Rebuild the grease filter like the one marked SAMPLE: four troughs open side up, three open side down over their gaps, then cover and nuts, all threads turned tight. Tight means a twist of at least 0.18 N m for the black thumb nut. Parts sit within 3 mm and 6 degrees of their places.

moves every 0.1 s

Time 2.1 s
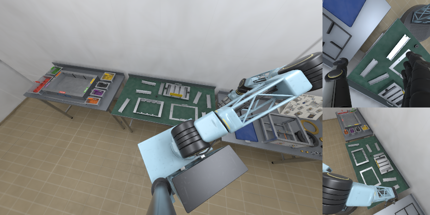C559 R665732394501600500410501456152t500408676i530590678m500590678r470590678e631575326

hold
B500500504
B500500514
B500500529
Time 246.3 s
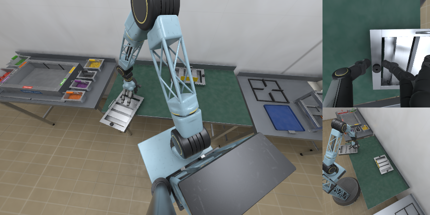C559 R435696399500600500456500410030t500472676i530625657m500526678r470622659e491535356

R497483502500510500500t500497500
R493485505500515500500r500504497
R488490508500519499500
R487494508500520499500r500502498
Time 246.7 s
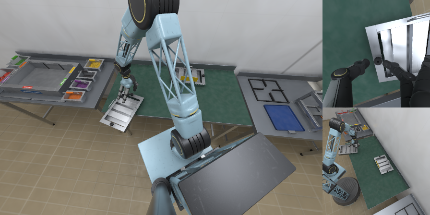C559 R431689402500600500437500422035t500470676i530625657m500528678r470625657e490533352

R491497506500529500500
R497499503500541500500
R500499500500550500500
R500500500500553499500
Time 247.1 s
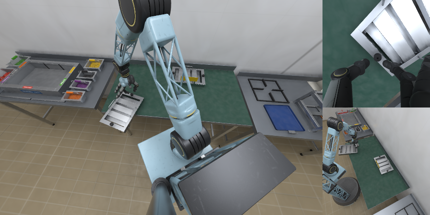C559 R430689403500600500405500469036t500469676i530625657m500528678r470625657e484533349

R500500500501553499500
R500500500500553499500
R500500499500553500500
R500500500500553500500
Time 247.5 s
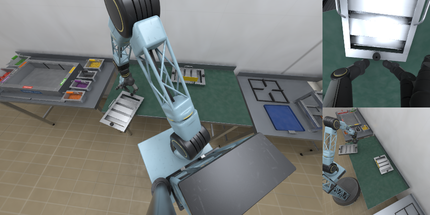C559 R430689403500600500409500542036t500469676i530625657m500528678r470625657e477532343

R500500500500552499500e478501482
R500500500500552499500
R500500500501553499500
R501500500501553500500
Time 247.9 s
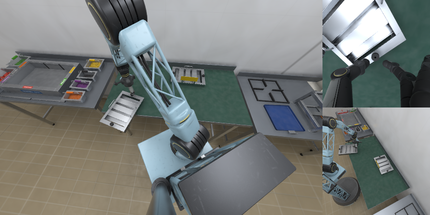C559 R430689403500600500461500592036t500469676i530625657m500528678r470625657e468533336

R500500500500553500500
R500500500500552500500
R500500500500552499500
R500500499500552499500
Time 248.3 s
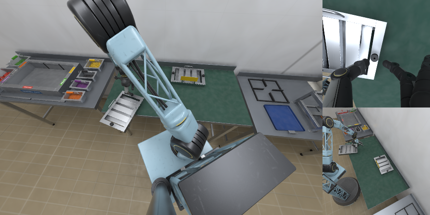C559 R430689403500600500533500595036t500469676i530625657m500528678r470625657e461535330

R500500500500538500500
R500500501500518500500
hold
hold
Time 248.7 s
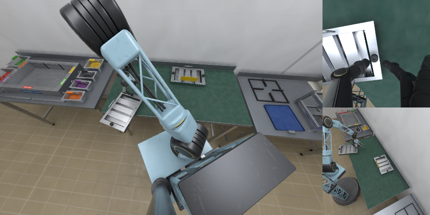C559 R430689403500600500555500583036t500469676i530625657m500528678r470625657e457536327

hold
Rt500499500i500499500m500501500
Rt500488504i500493505m500512503r500494505
Rt500466506i500483512m500528504r500482513
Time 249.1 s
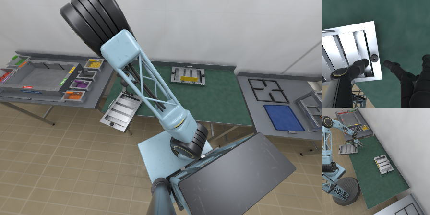C559 R430689403500600500555500584048t500464678i530620660m500535680r470621660e457536327

Rt500452503i500474517m500549502r500473518
Rt500451497i500474516m500548498r500473516
Rt500466494i500482510m500530496
Rm500516496
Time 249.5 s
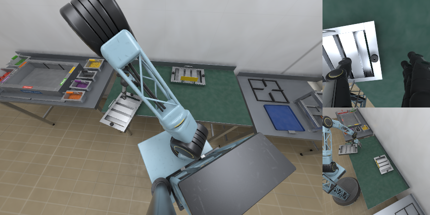C559 R430689403500600500555500584149t500413678i530593677m500585680r470593678e457536327

Rt500491496
Rt500496498
Rt500497498i500503498m500503498r500503498
Rt500503501i500496501m500493502r500496501
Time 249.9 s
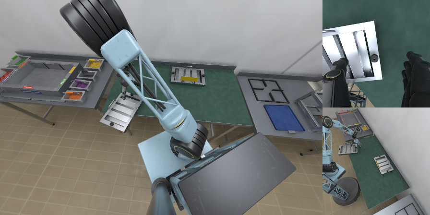C559 R430689403500600500555500584152t500408676i530592678m500591678r470592678e457536327

Rt500512505i500491503m500491503r500491503
Rt500513505m500491503
Ri500491503m500491503r500491503
Ri500491503m500491503r500491503
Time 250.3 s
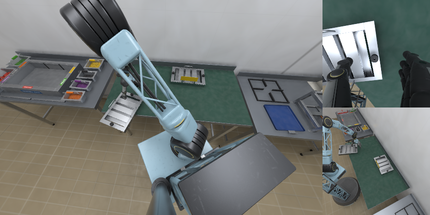C559 R430689403500600500555500584138t500419680i530583681m500581681r470583681e457536327

Rt500504501i500491503m500491503r500491503
Ri500491502m500491502r500491502
Rt500503501i500491502m500491502r500491502
Rt500503501i500491502m500492502r500491502
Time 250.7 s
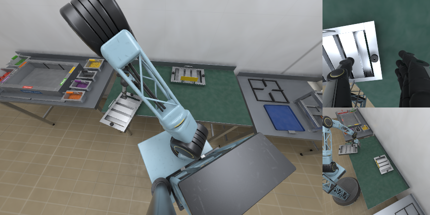C559 R430689403500600500555500584122t500423681i530571684m500568685r470571684e457536327

Rt500503501i500492502m500494501r500492502
Ri500494501r500494501
Rt500502500
Rt500495498i500511497m500511497r500511497
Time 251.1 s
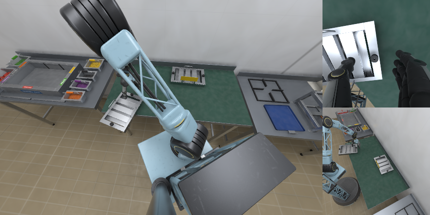C559 R430689403500600500555500584115t500426682i530564685m500564685r470564685e457536327

R500504499500497500500t500487494i500521493m500521493r500521493
R499508498500492500500t500491494i500515493m500515493r500515493
R499514497500488500500t500498496i500504495m500504495r500504495
R499518497501487500500t500505498i500495498m500494498r500495498e495508507
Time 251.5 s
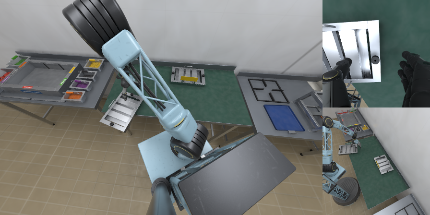C559 R429693402500600500545500589136t500419677i530578679m500578679r470578679e457537329

R500520498500491500500t500509499i500492499m500491499r500491499
R499519498500495500500t500510500i500490500m500490500r500490500
R500516500t500509500i500489500m500490500r500490500
R501513500t500507500i500489500m500489500r500489500
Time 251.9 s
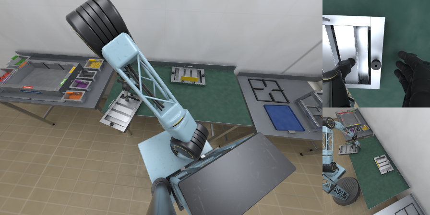C559 R429699401500600500539500592116t500428676i530568678m500567678r470568678e454541332

R501509500t500506500i500489500m500489500r500489500
R500507500t500507500i500489500m500489500r500489500
Rt500509500i500489500m500489500r500489500
Rt500511500i500489500m500489500r500489500
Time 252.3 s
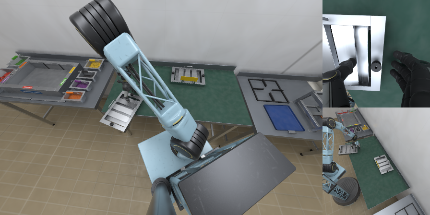C559 R429701401499600498539502592098t500432676i530554678m500554678r470554678e455542335

Rt500513500i500488500m500488500r500488500
R501504501t500514500i500488500m500488500r500488500
Rt500514500i500488500m500488500r500488500
Rt500512500i500495500m500495500r500495500
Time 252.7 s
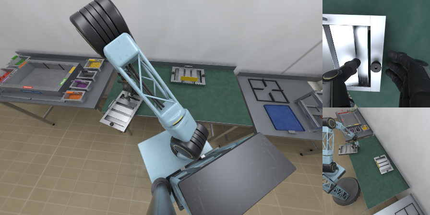C559 R429702401499600498539502592070t500445675i530539678m500538678r470539678e455542335

Rt500512501i500495500m500495500r500495500
Rt500503501i500498500m500498500r500498500
Rt500505500i500494499m500494499r500494499
Rt500502500i500498500m500499500r500498500
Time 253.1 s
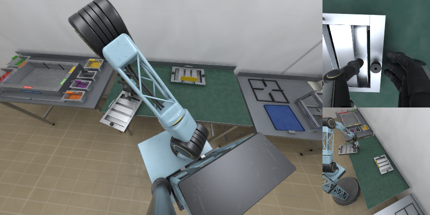C559 R429702402500600500539500592058t500452676i530534678m500534678r470534678e454542334

Rt500506500i500498500m500498500r500498500
Rt500508500i500496500m500496500r500496500
R500501500t500510500i500492500m500492500r500492500
Rt500511500i500489500m500490500r500489500
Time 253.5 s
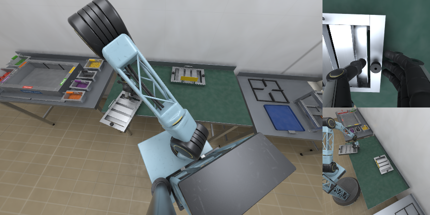C559 R429702402500600500539500592048t500459676i530531678m500530678r470531678e454542334

Rt500512500i500489500m500489500r500488500
Rt500513500i500495500m500495500r500495500
Rt500513500i500499500m500501500r500501500
Rt500503499i500498499m500498499r500497499
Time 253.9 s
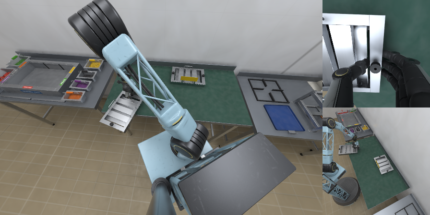C559 R429703402500600500539500592029t500472677i530524678m500525678r470525679e454543334

Rt500511495i500491497m500490497r500490497
Rt500521490i500484494m500483494r500482494
Rt500528487i500482494m500482494r500481493
Ri500484494
Rt500529487i500483494m500483494r500482494
hold
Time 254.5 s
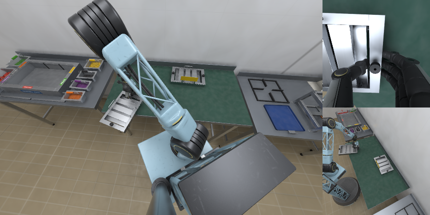C559 R429703402500600500539500592026t500472675i530521677m500521678r470522678e454543334

hold
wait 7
R501499503500499500500
R502499507500497500500
R503499511500495500500
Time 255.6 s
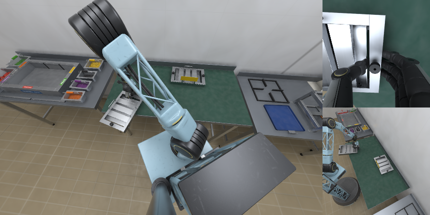C559 R429703402500600500537500593026t500471675i530520677m500520677r470520678e454543335

R504499513500493500500
R505499516501490500500m500485495r500486495
R506499518501487500500
R508499519501485501500i500485495m500488496r500491496
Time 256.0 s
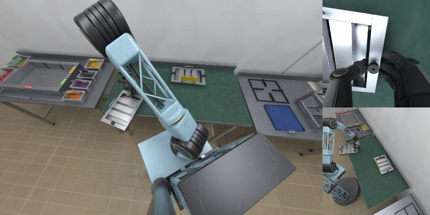C559 R430703406501600500527500596026t500468676i530520677m500518677r470515677e456544338

R510499519500483501500
R511499519501482500500m500487495r500491496
R510499516501480500500i500481493r500492497
R508499512501479500500
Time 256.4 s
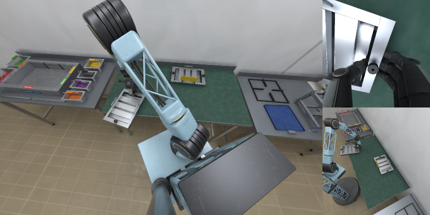C559 R432703411500600500510500599027t500467676i530524679m500517677r470511675e459544343

R509500511500479500500i500477492m500487495r500496499
R509500509500479500500i500474491r500498499
R509500508500478499500
R509500506500477499500i500474492r500496498
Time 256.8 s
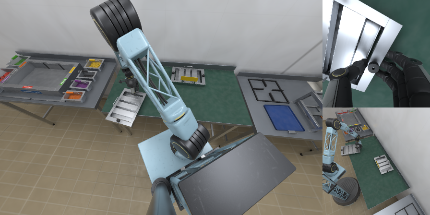C559 R434703413499600500488500599030t500466676i530531680m500519678r470509674e463544346

R509500505500476499500
R510500502500475500500i500469490r500498499
R510501501500473499500i500468491m500483493r500499500
R509501500500473499500r500501500
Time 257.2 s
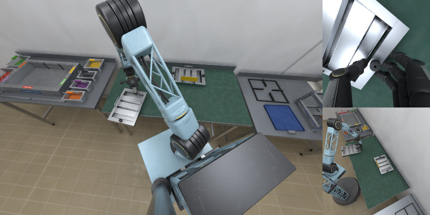C559 R435702414499600500471499596033t500465676i530539681m500522679r470507673e467543348

R509501498500472499500
R509502496500471499500r500498499
R509502494500470499500
R508502493500470499500
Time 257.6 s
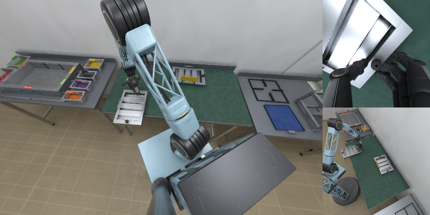C559 R437702413499600500449499586035t500466676i530544682m500524679r470507673e470541350

R508502492500470499500
R508502491500470499500
R509502491500470499500
R508502491499471499500
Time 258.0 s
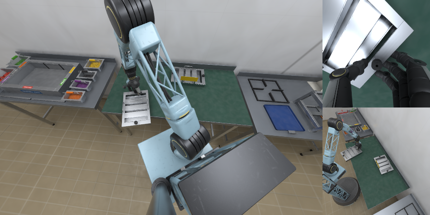C559 R438702410499600501431499572036t500466676i530545682m500525679r470507673e473540350

R508502490499470499500
R508502489499470499500
R508502488499470499500
R507502489499470499500
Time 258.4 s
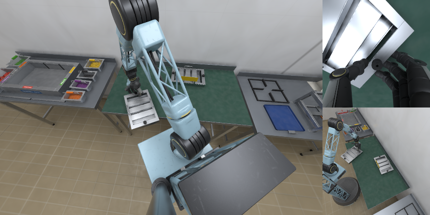C559 R439702407499600501416499555036t500466676i530546682m500525679r470507673e477538350

R507502489499470499500
R507502488499470498500
R508502488500470499500
R507502490500471499500
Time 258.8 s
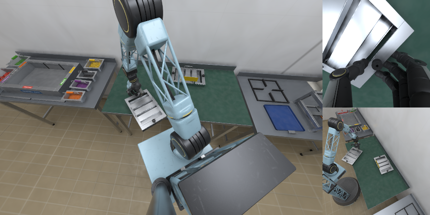C559 R441702403499600501406499535036t500466676i530546682m500525679r470507673e480536350

R506502491499474498500
R504502493499477498500
R504502495499480499500
hold
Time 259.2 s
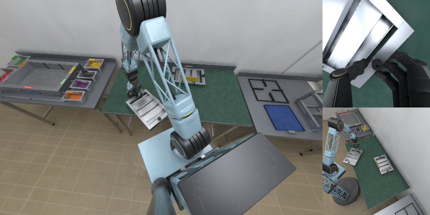C559 R441702400499600501402499521036t500467676i530546682m500526679r470507673e482535351

R504502498
hold
hold
hold
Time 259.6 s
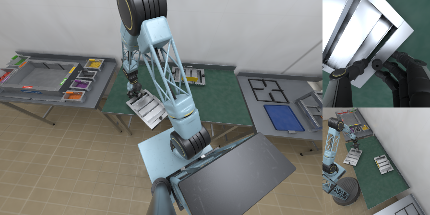C559 R442702400499600500402499518036t500467676i530546682m500525679r470507673e482535351

Rt500534487i500456489m500477492
hold
hold
R500501501500489499500
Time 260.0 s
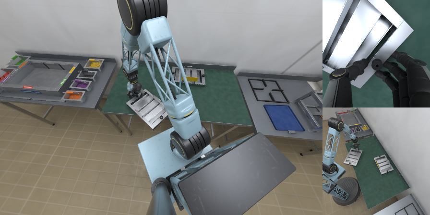C559 R442702399499600500401499517035t500467676i530545682m500525679r470507673e482535351

R497501502500488499500
R493501502500486499500
R488501503500485499500
R484501504501483499500e492505502
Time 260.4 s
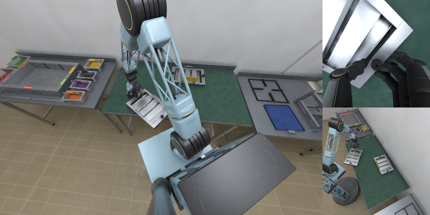C559 R440702399500600500401500512036t500465676i530544682m500524679r470506673e481536351

R480501505501482499500e491506502
R477501505500481500500t500537486i500460489m500481493e492507504
R478501504500482500500e494508505
R479501504501483500500
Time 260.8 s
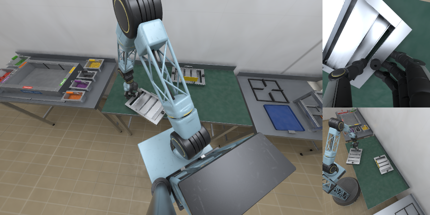C559 R433702400500600499400500499035t500463676i530542682m500522679r470506673e477538352

R480501504501484500500
R483501504500487501500i500463490m500483493
R487501504500489501500
R490501503
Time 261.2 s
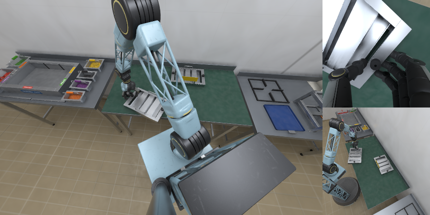C559 R429702401501600499401500490035t500464676i530541681m500522678r470505673e476540353

hold
hold
hold
hold
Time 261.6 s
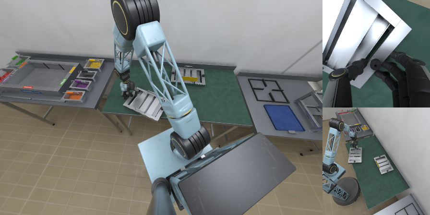C559 R428702401500600500401500488035t500464676i530541681m500522678r470506673e476540353

hold
hold
hold
R499501502501494500500
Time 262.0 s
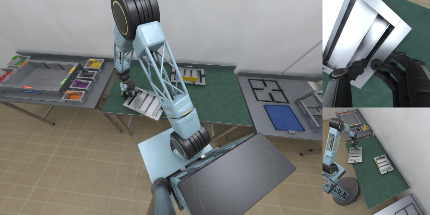C559 R427702401500600500401500488035t500465676i530541681m500523678r470506673e476540353

hold
hold
R498501502500493500500
R496501502500490500500
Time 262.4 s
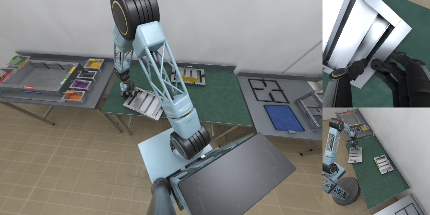C559 R427702401500600500401500487035t500465676i530541681m500523678r470506673e476540353

R491501503500487500500
R487501504500484500500
R484501504501482500500
R484501504501481501500
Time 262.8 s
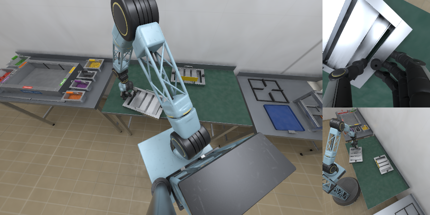C559 R424702401501600500402501478035t500464676i530542681m500523678r470506673e475541354

R486501504501482501500
R489501504500484501500
R494501504500486500500
R500501504
